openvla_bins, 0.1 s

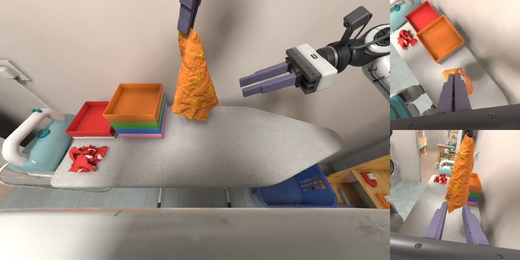R 142 -121 363, -92 22 32, 0 -82 57, 33. L -18 -210 259, -28 42 86, 48 -72 51, 2. Base. Head 0 55. Camera 1343, 0 -57 -82

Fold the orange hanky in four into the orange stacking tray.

128 128 128 128 128 128 66 128 128 128 129 134 136 0 128 128 128 128 128
